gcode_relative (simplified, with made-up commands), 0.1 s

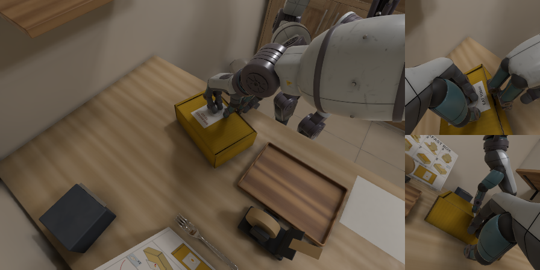R 542 28 826, 53 1 -85, 85 3 53, 25, tips 21 35 153, 30 80 155, 5 80 155. L 630 28 874, 4 3 -100, -22 98 2, 14, tips 21 -40 153, 30 -74 154, 6 -76 154. Base. Camera 901 369 1381, -28 -48 -84, -86 50 0

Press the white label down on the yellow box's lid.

T2 G91 G1 X0.0 Y0.0 Z0.0 A0.0 B0.0 C0.0 S16.2
T2 M100 (index) 0.4 -1.2 0.0
